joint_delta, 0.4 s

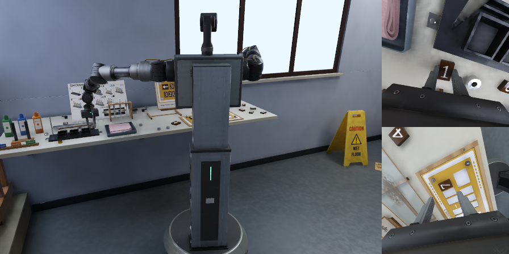R joints 101 19 -121 76 -66 17 52, 612 -219 122, 0 0 -100, -100 -9 0, 56. L joints 86 73 -124 53 -58 20 -80, 371 759 19, 0 0 -100, -39 92 0, 31. Torso joints 787. Base. Camera -1429 185 646, 94 -6 -34, -7 -100 -1

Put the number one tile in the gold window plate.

R491505523496480488593500 L598542516595411425476490 B500500500
